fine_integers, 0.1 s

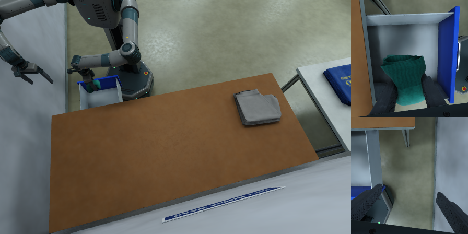R 639 -275 982, 0 0 -100, 24 -97 0, 124. L 559 48 903, 0 0 -100, -86 -51 0, 43. Base. Camera 1165 724 2034, -39 -4 -92, -17 98 4
63856,-27501,98200,-31161,-3876,71,12381,55911,4753,90260,-27214,15601,4,4330,0,0,0

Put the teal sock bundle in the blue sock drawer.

63664,-27576,98329,-31164,-3873,43,12381,55736,4696,90399,-27202,15596,-16,4300,-280,-278,13
